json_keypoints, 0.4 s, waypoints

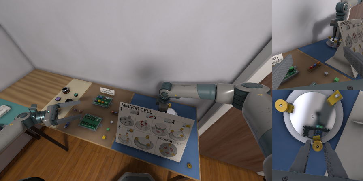R 577 -147 836, 0 -1 -100, -100 6 0, 34. L 503 379 971, 43 -89 -16, -86 -46 22, 128. Base. Camera 134 6 1568, 67 3 -74, 5 -100 0
{"right": {"points": [577.0, -145.8, 956.0, 603.6, -148.2, 836.0, 550.1, -144.9, 836.1]}, "left": {"points": [451.2, 485.1, 990.2, 439.2, 344.7, 987.3, 566.6, 412.4, 954.5]}, "base": [0.0, 0.0, 0.000]}

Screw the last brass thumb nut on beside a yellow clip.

{"right": {"points": [593.3, -205.2, 1029.6, 620.2, -207.6, 909.7, 566.7, -204.4, 909.5]}, "left": {"points": [451.2, 485.0, 990.6, 439.1, 344.5, 987.5, 566.5, 412.3, 954.7]}}
